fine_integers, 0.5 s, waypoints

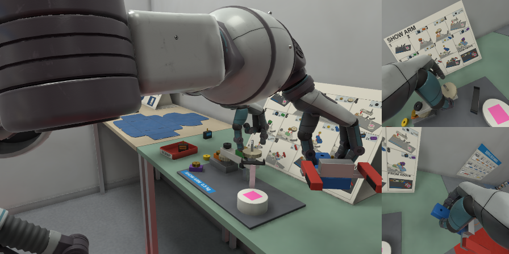R 773 -406 196, 0 0 -100, 91 -41 0, 29, tips 22 33 153, 30 83 154, 6 83 155. L 748 -106 144, 6 -17 -98, -97 -26 -2, 46, tips 21 -13 153, 21 -103 155, 9 -54 93. Base. Camera 332 -915 458, 25 93 -28, 96 -26 -2
77323,-40551,19628,26366,17025,48,2948,2174,3324,15285,3046,8280,15424,586,8345,15476,74804,-10625,14396,24105,-18485,2358,4583,2081,-1274,15346,2131,-10350,15506,876,-5445,9268,0,0,0

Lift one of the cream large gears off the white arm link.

77407,-40501,19723,26343,17012,-9,1461,2584,7131,13865,2958,5731,14529,623,6877,14918,74804,-10625,11796,24099,-18487,2355,3644,2146,-1950,15346,2133,-9863,15506,875,-5446,9280,-10,-1,-3
